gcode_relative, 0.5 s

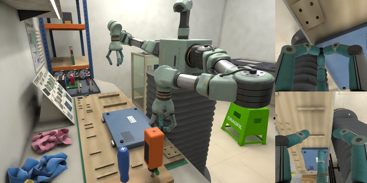R 352 -292 277, 0 0 -100, -86 52 0, 60, tips 0 -38 146, 33 19 147, -33 19 147. L 324 290 74, 0 0 -100, 99 10 0, 9, tips 0 14 132, 11 -6 133, -11 -6 132. Base. Camera 659 809 467, -37 -87 -33, -92 39 0

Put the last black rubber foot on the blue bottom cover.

T1 G91 G1 X-0.5 Y-0.3 Z0.1 A0.0 B0.0 C0.0 S59.8
T2 G91 G1 X1.1 Y-10.9 Z-19.1 A0.1 B0.0 C-1.2 S0.0
